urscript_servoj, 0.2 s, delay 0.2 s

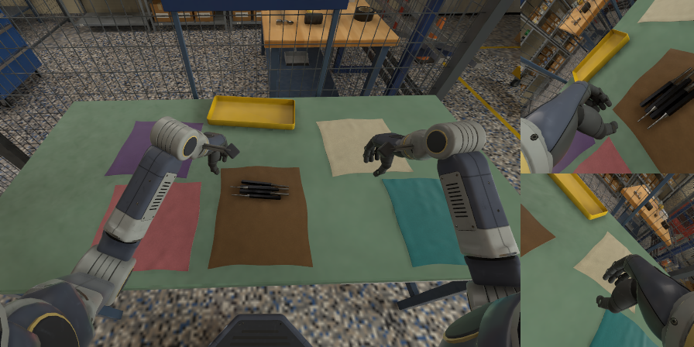R joints 64 47 -59 96 46 -79 -1, 529 -320 948, 1 1 -100, 99 17 1, 35, tips 15 21 125, 21 71 126, 4 72 126, -13 71 122, -28 73 109. L joints 28 38 -50 99 22 -85 16, 541 117 940, 2 0 -100, -97 25 -2, 33, tips 15 -23 124, 21 -70 126, 4 -71 125, -12 -72 122, -28 -73 109. Torso joints 599. Base. Head 0 52. Camera 109 -1 1453, 61 0 -79, 0 -100 0
servoj([1.1156, 0.8273, -1.0362, 1.6787, 0.7985, -1.3755, -0.0134]) # right
rq_move(162) # right
set_thumb([0.015, 0.021, 0.125]) # right
set_index([0.021, 0.071, 0.126]) # right
set_middle([0.004, 0.072, 0.126]) # right
set_ring([-0.013, 0.071, 0.122]) # right
set_little([-0.028, 0.073, 0.109]) # right
servoj([0.4927, 0.6699, -0.8647, 1.7261, 0.3838, -1.4805, 0.2824]) # left
rq_move(168) # left
set_thumb([0.015, -0.023, 0.124]) # left
set_index([0.021, -0.070, 0.126]) # left
set_middle([0.004, -0.071, 0.125]) # left
set_ring([-0.012, -0.072, 0.122]) # left
set_little([-0.028, -0.073, 0.109]) # left
set_torso([0.599])
set_base([0.000, 0.000, 0.0000])
set_head([-0.0011, 0.9093])

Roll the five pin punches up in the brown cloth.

servoj([0.9675, 0.8119, -1.0873, 1.7184, 0.6918, -1.3580, 0.1481]) # right
rq_move(174) # right
set_thumb([0.015, 0.023, 0.125]) # right
set_index([0.022, 0.070, 0.126]) # right
set_middle([0.004, 0.069, 0.125]) # right
set_ring([-0.013, 0.070, 0.122]) # right
servoj([0.4554, 0.6772, -0.8657, 1.6540, 0.3727, -1.4081, 0.2868]) # left
rq_move(171) # left
set_index([0.021, -0.070, 0.125]) # left
set_middle([0.004, -0.070, 0.125]) # left
set_ring([-0.012, -0.070, 0.122]) # left
